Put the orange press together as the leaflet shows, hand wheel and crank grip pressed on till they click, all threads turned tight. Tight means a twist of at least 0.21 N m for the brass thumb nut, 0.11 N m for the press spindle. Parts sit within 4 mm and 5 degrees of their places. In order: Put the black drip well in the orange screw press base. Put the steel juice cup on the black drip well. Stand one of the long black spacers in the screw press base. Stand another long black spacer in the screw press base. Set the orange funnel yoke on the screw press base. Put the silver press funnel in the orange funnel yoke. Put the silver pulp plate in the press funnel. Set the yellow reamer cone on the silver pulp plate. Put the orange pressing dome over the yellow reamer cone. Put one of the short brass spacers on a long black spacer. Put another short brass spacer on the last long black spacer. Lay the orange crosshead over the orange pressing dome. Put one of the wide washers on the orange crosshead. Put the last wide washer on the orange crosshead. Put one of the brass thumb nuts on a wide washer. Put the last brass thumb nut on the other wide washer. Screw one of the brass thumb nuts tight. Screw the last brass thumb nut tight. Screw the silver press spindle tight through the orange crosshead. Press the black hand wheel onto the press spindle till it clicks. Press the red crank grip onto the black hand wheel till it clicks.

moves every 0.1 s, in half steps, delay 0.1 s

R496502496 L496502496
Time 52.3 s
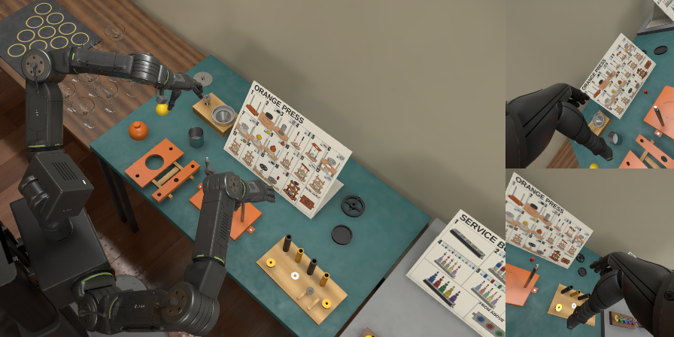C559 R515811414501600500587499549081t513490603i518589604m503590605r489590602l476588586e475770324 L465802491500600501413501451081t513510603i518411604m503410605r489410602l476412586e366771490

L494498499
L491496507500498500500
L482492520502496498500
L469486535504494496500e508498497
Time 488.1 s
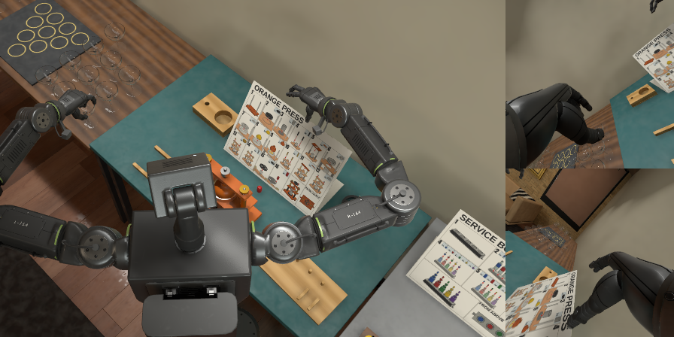C559 R551810495474591533444458571081t512490604i520588605m506589605r492534555l482533550e604778396 L394810487523591536452542423023t513485604i512436605m506464562r492466555l482467550e351778383

R539562418485486485500t500512500i500489500m500489500
R546574404483482483500t500510500i500490500m500488500
R553580397481482484500t500511500i500490500m500488500
R561582394483484485500t500512500i500490500m500489500
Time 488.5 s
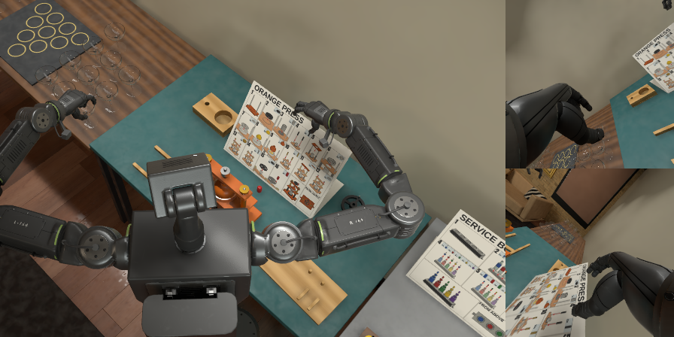C559 R556818485478594526437466570056t512504605i520573606m506574606r492534555l482533550e606782388 L394810487523591536452542423023t513485604i512436605m506464562r492466555l482467550e351778383

R569582394485486487500t501512499i500497500m500496499l500500499
R581578397t500499500i500498500m500498500l500499500
R590574400t500501500i500498500m500498500e498544406
R598572405t501513497i499490498m499492498r500500499l500500499
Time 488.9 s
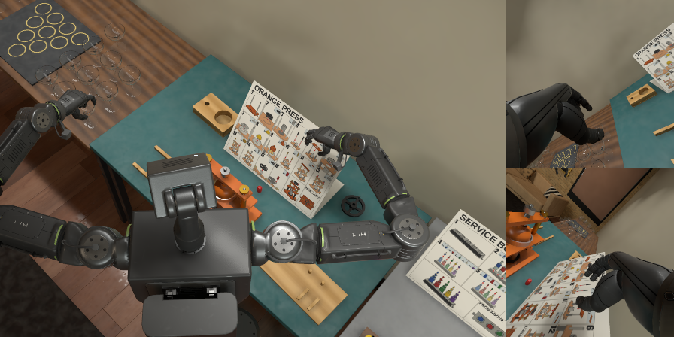C559 R566831469483597517430476568036t513516604i520565606m506565605r492534555l482533550e608787375 L394810487523591536452542423023t513485604i512436605m506464562r492466555l482467550e351778383

R603570409498500500500t500502500i500498500m500498500r500500501l500501500
R605574413
R605576417m500503501r500500501
R604582423498500498500
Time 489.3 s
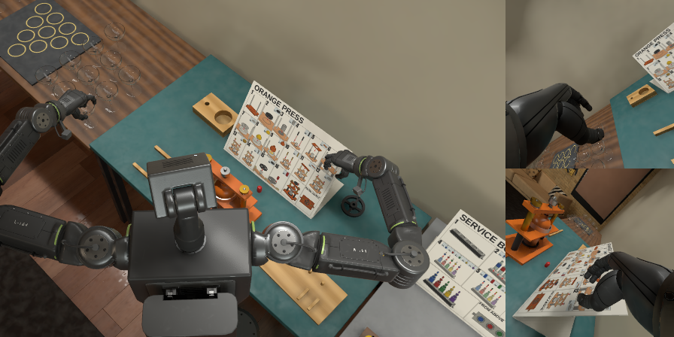C559 R582842455484597516430477567030t513519604i520561605m505561605r492533556l482533550e607794361 L394810487523591536452542423023t513485604i512436605m506464562r492466555l482467550e351778383

R603588435496496496500
R591600462491492493500e502514522
R578612495489488487500e512496571
R563616531487486483500e520450637
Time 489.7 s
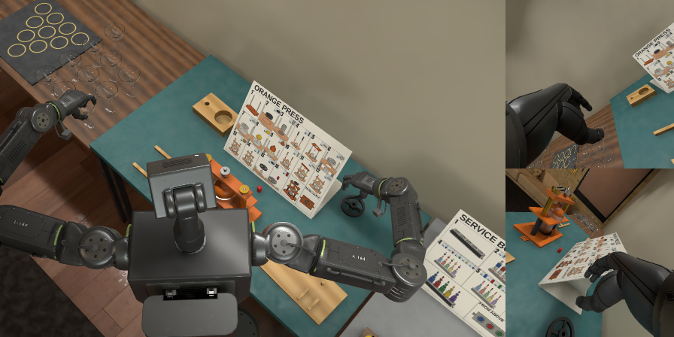C559 R597855445484598514429479567034t512516605i520563606m505563605r492534556l482533550e605797357 L394810487523591536452542423023t513485604i512436605m506464562r492466555l482467550e351778383

R551614554484484477500e510422690
R539600561486486477500e494436691
R527586558488488479500e480478660
R514574551490490483500e473524611
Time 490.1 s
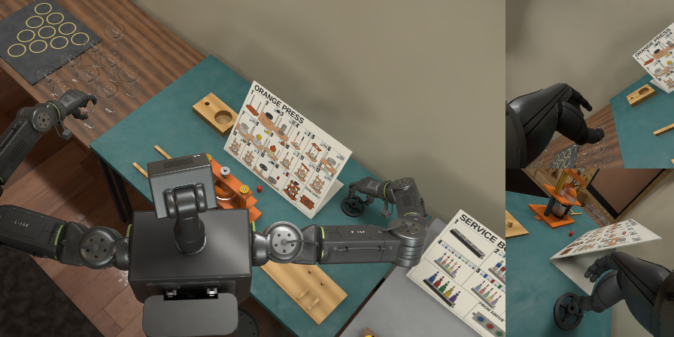C559 R606872450491599506422489562034t512516605i520563606m505563605r492534556l482533550e608789380 L394810487523591536452542423023t513485604i512436605m506464562r492466555l482467550e351778383

R506568542493492489500e473546583
R500568528495494492500e475558560
R500562520496496494500e476554546
R499546510e482540528
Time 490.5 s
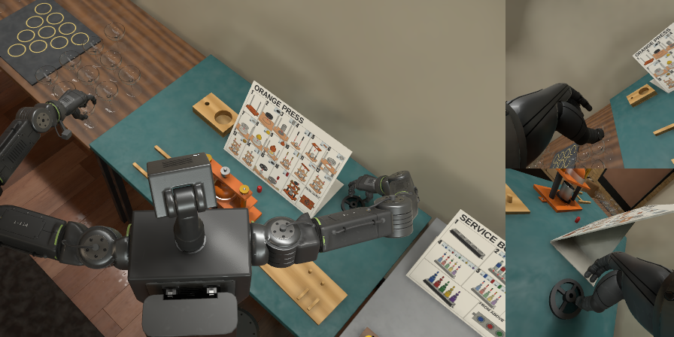C559 R609883458498600501418498558034t512516605i520563606m505563605r492534556l482533550e604793395 L394810487523591536452542423023t513485604i512436605m506464562r492466555l482467550e351778383

hold
hold
hold
hold
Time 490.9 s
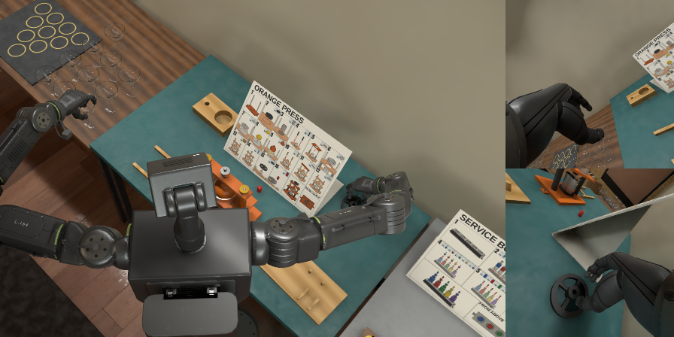C559 R609889459500600499418500557034t512516605i520563606m505563605r492534556l482533550e602798399 L394810487523591536452542423023t513485604i512436605m506464562r492466555l482467550e351778383

hold
hold
hold
R500498498
hold
R502496498
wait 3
R498510498502502500500
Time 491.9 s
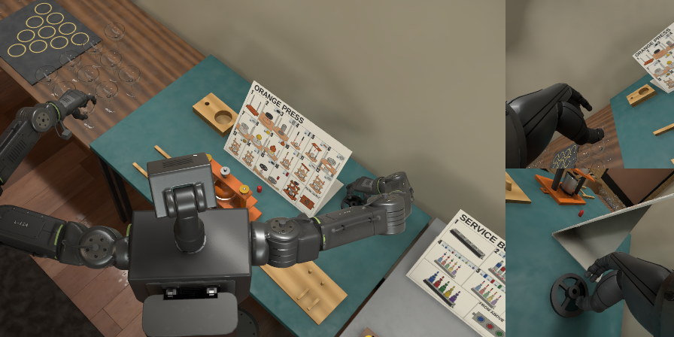C559 R609888459500600499418500557034t512516605i520563606m505563605r492534556l482533550e602798399 L394810487523591536452542423023t513485604i512436605m506464562r492466555l482467550e351778383

R498522498502506500500
R496534498
R496540496502508500500
R498540498
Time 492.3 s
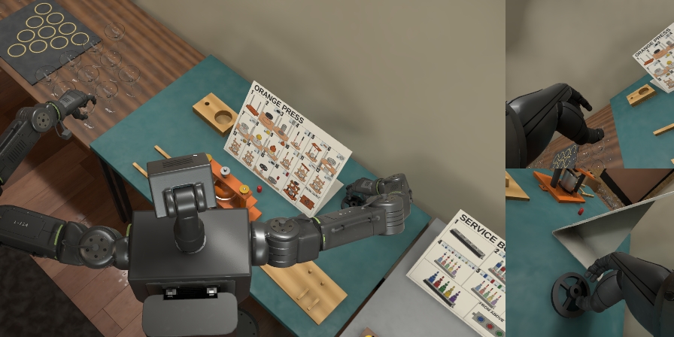C559 R609891459500600500419500559034t512516605i520563606m505563605r492534556l482533550e601800399 L394810487523591536452542423023t513485604i512436605m506464562r492466555l482467550e351778383

R500536496
R498524498
hold
R498504498500500500500
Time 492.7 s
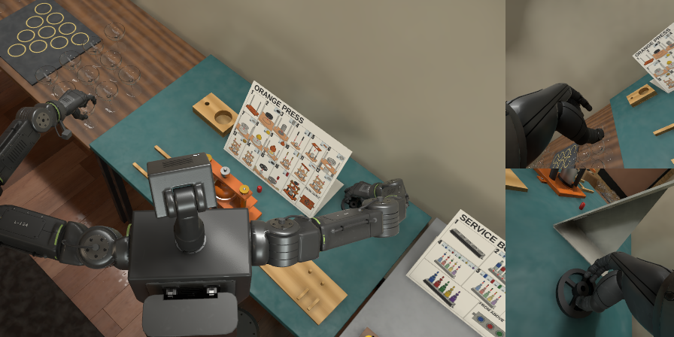C559 R609897459500600501420500561034t512516605i520563606m505563605r492534556l482533550e600805400 L394810487523591536452542423023t513485604i512436605m506464562r492466555l482467550e351778383

hold
R500500498
hold
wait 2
R500502498
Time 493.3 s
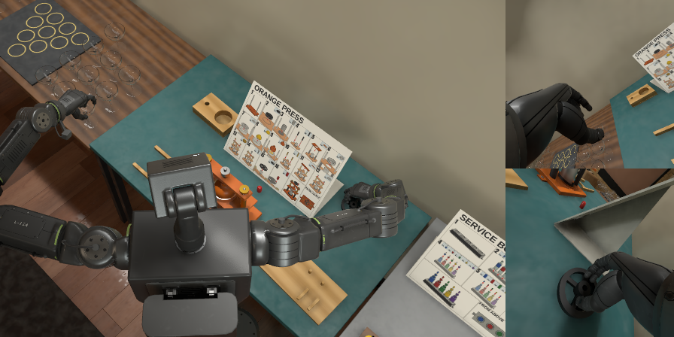C559 R609898459500600500420500561034t512516605i520563606m505563605r492534556l482533550e599806400 L394810487523591536452542423023t513485604i512436605m506464562r492466555l482467550e351778383

R500506498
R500510498
R500510498
R500508498
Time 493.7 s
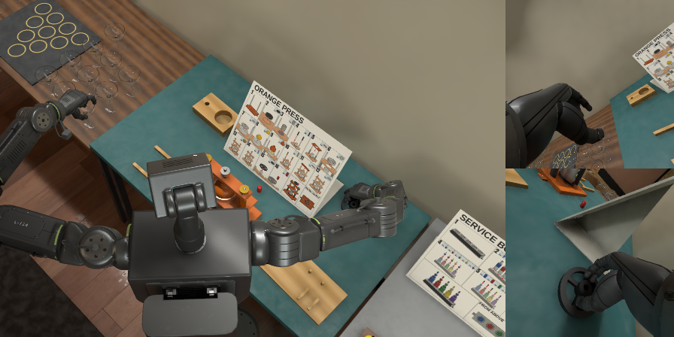C559 R609899459500600500420500561034t513516605i520563606m505563605r492534556l482533550e599806400 L394810487523591536452542423023t513485604i512436605m506464562r492466555l482467550e351778383

R500498498
hold
hold
Ri500500499
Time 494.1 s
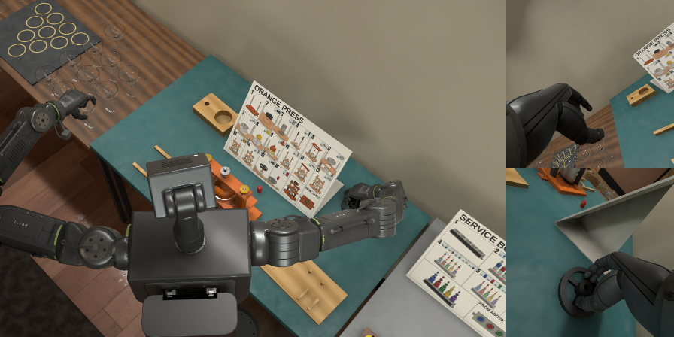C559 R609899459500600500420500561034t513516605i520563606m505563605r492534556l482533550e599807400 L394810487523591536452542423023t513485604i512436605m506464562r492466555l482467550e351778383

hold
hold
Rt500504500i500497500m500497500
Rt500505500i500496501m500495500
Rt500505500m500495500
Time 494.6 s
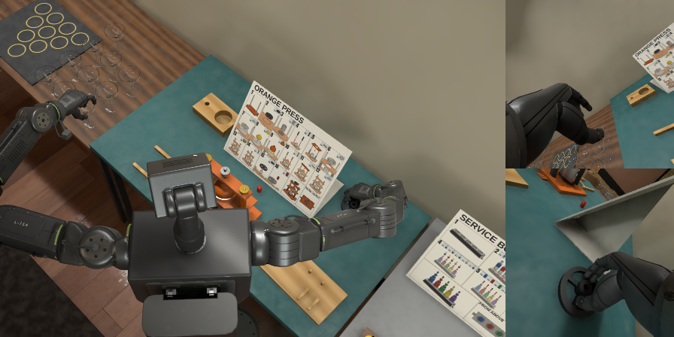C559 R609898459500600500420500561031t513518605i520561605m505561605r492534556l482533550e599807400 L394810487523591536452542423023t513485604i512436605m506464562r492466555l482467550e351778383

Rt500505500i500496500m500495500
Rt500505500i500494500m500495500
Rt500505500i500494500m500495500
Rt500500499i500497500m500499500
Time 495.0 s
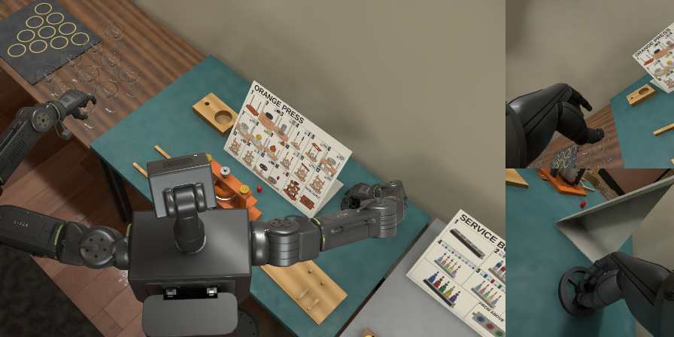C559 R609898459500600500420500561021t513522605i520556606m505556606r492534556l482533550e599807400 L394810487523591536452542423023t513485604i512436605m506464562r492466555l482467550e351778383

Rt500508498i499497499m500497499r500500499
Rt501517495i499494498m500493497r500500497l500500498
Rt502523493i499491497m500491496l501500498
Rt502521493r500500497
Rt502521493i498489497m499489496r500500498l501500498
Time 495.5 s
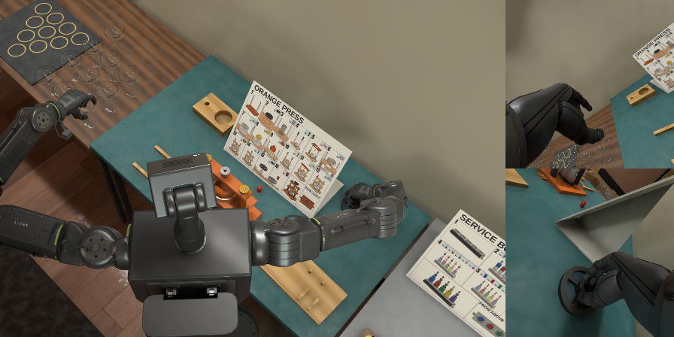C559 R609899459500600500420500561018t513524604i520555606m505555605r492534553l482533548e599807400 L394810487523591536452542423023t513485604i512436605m506464562r492466555l482467550e351778383

Ri498489496r500500498
Rt502514496i499492497m500493497r500500498l500500498
Rr500500498l500500498
Ri499492498r500500498
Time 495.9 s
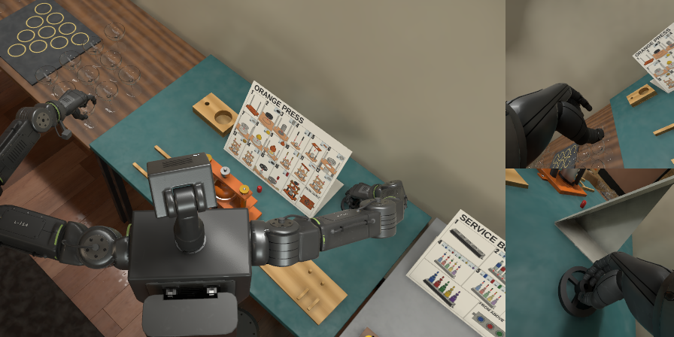C559 R609899459500600500420500561018t513524604i520555605m505554605r492533551l482533546e599807400 L394810487523591536452542423023t513485604i512436605m506464562r492466555l482467550e351778383

Rr500500498l500500498
R498494498
R498478496
R497456494500502500500r499501499l500501499
R490428483500504500500e533444445
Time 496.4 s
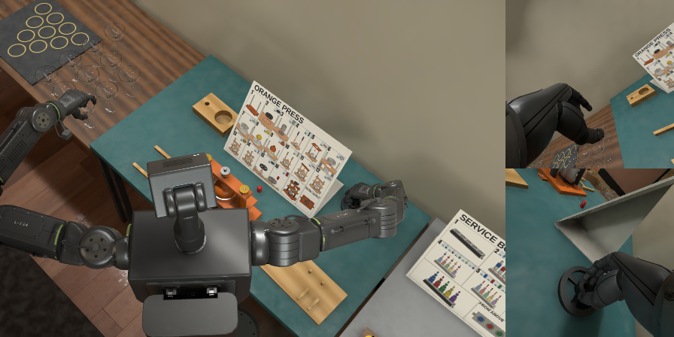C559 R609898459500600500420500561018t513524604i520555605m505554605r492533549l482533544e599806400 L394810487523591536452542423023t513485604i512436605m506464562r492466555l482467550e351778383

R481404471500508500500e541426420
R472386454500512500500
R463374445500516500500t501517494i499490497m499492497r500501499l500501499
R453370440500520502500t501519494m499491497
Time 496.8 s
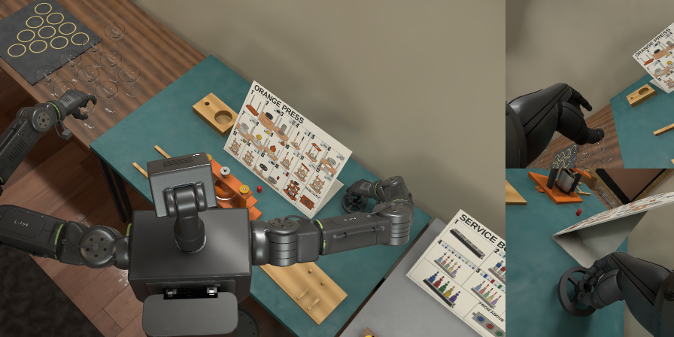C559 R607886456500600500423500563018t513524604i520555605m505554605r491534548l482534543e605796390 L394810487523591536452542423023t513485604i512436605m506464562r492466555l482467550e351778383

R443370443500524502500t501521492i498488496r500501499
R430372454500528502500t501520493m500490496r500501500
R417376469500530502500
R405382490500532502500t502520493r500501500
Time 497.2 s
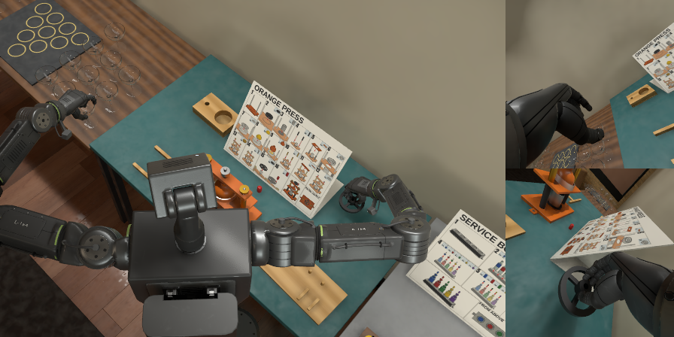C559 R599867447501600500431501572017t513524604i520555605m505554605r491535547l482535543e608781373 L394810487523591536452542423023t513485604i512436605m506464562r492466555l482467550e351778383

R397392511500534502500
R391406537500532502500
R389418558500530502500e499484530
R388432576500530504500
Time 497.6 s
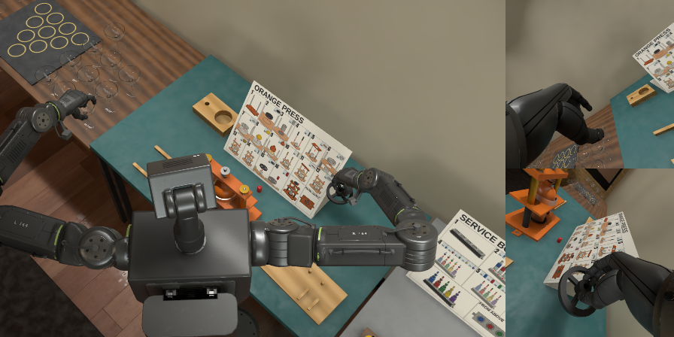C559 R585850448501600500444501583017t513524604i520555605m505554605r492536547l482535543e607769366 L394810487523591536452542423023t513485604i512436605m506464562r492466555l482467550e351778383

R391440586500532504500
R395444587502536502500
R403448583502540502500
R420454569504538500500
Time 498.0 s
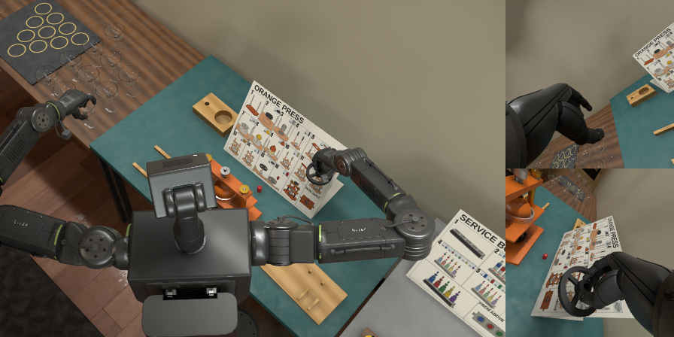C559 R568841460500600498457502590017t513524604i520555605m505554605r492536547l482535542e608775375 L394810487523591536452542423023t513485604i512436605m506464562r492466555l482467550e351778383

R438462551504532502500
R463474531504522500500
R479486514
Rt501514496i499492498m500493498
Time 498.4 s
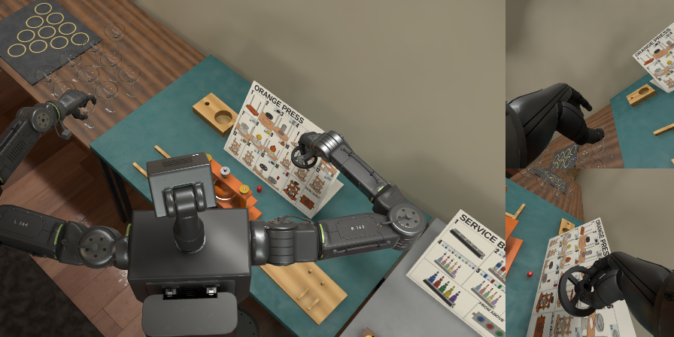C559 R557835469500600499474501596017t513524604i520555605m505554605r492536547l482535542e607787385 L394810487523591536452542423023t513485604i512436605m506464562r492466555l482467550e351778383

hold
hold
R500498498m500493497
B499501499
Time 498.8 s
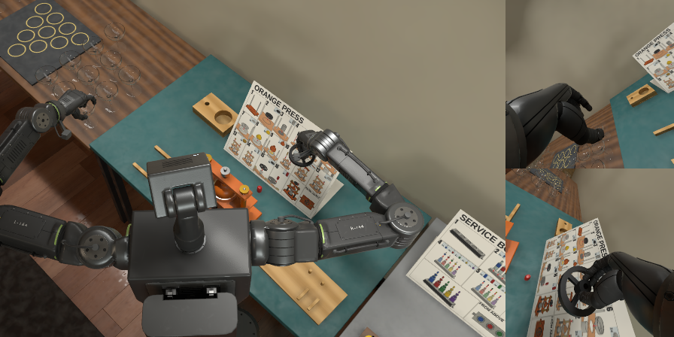C559 R556834470500600500476500597018t513524604i520555606m505554606r492536547l482535542e607788386 L394810487523591536452542423023t513485604i512436605m506464562r492466555l482467550e351778383

B496509492
B491522479
B486536466
B482547455
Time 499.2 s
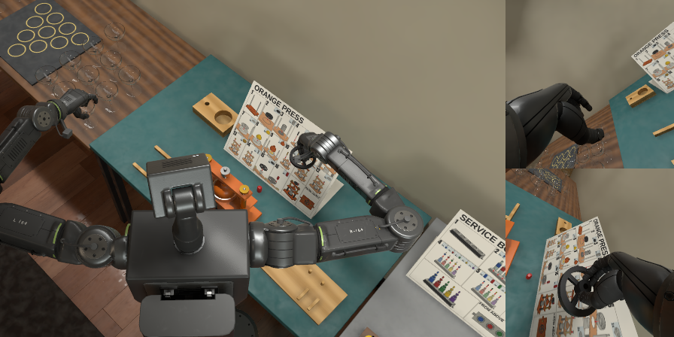C559 R557835467500600500478500598018t513524605i520555605m506554605r492536547l482535542e604788381 L396810488523591535450542424023t513485604i512436605m506464562r492466555l482467550e348778385

B479554449
R496498498500500500500 B478557446
B481556447
R491496491 B484548454
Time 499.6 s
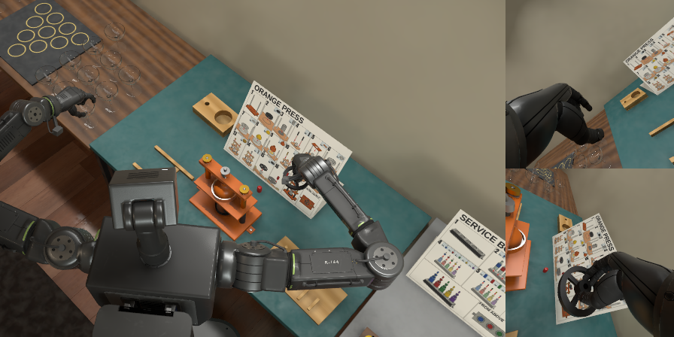C559 R551835446500600500492500600018t513524605i520555605m506554605r492536547l482535542e586788355 L394810490528591531440542432023t513485604i512436605m506464562r492466555l482467550e333779392

B486536467
B490522480
hold
hold
